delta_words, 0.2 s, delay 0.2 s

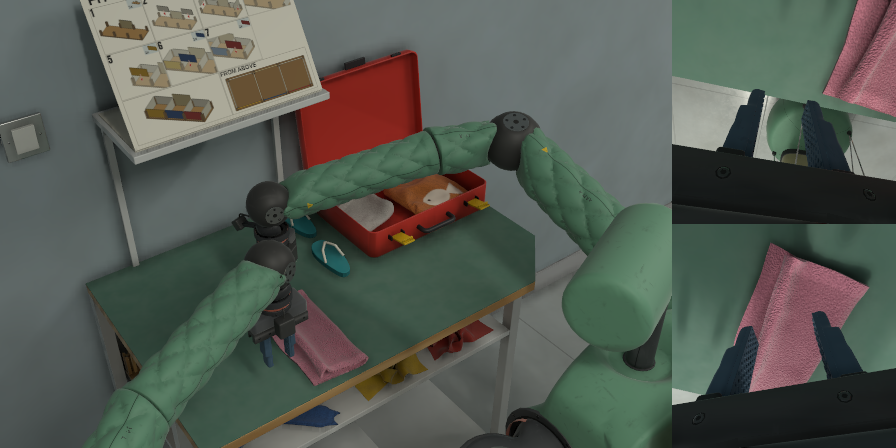R -156 1082 1295, 0 100 0, 38 -1 92, 49. L -141 1072 1094, 0 100 0, 83 0 56, 34. Camera 1978, -2 58 81, 100 3 0

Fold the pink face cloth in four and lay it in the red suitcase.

R right 18 up 2 near 12 ccw 17 open 5 L left 42 up 14 near 18 tipaway 0 open 3
